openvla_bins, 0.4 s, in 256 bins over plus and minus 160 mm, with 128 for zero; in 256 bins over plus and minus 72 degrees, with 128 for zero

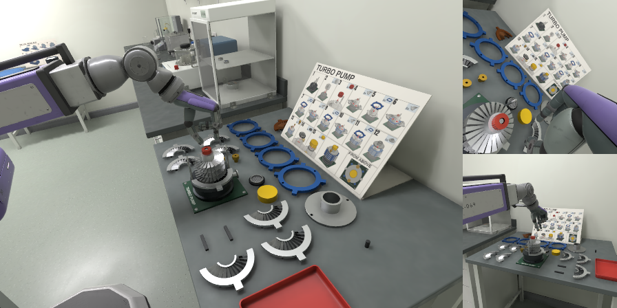R -59 -43 651, 16 91 37, 94 -26 23, 12, tips 15 26 122, 15 69 123, 6 36 87, -9 31 78, -18 32 70. Base. Camera 516, -11 -84 -54

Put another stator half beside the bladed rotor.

106 130 199 118 130 125 31 128 128 128 128 128 128 128 128 128 128 128 128 128 128 128 128 128 128
